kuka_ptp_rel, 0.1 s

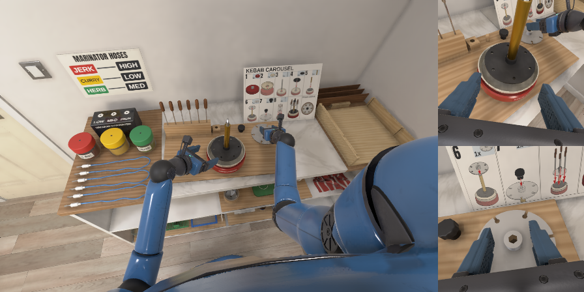R joints 30 15 75 23 -38 150, 646 -473 950, 80 -17 -57, -20 -98 1, 53. L joints -27 5 110 27 -66 150, 510 -109 1076, 45 -70 -56, -84 -54 0, 85. Torso joints 793. Base. Camera 99 -23 1709, 56 -19 -81, -32 -95 0

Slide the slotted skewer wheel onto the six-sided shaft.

R: PTP_REL {A1 -0.19, A2 0.81, A3 -2.73, A4 0.91, A5 1.84, A6 -1.14}
R: GRIP(45.6)
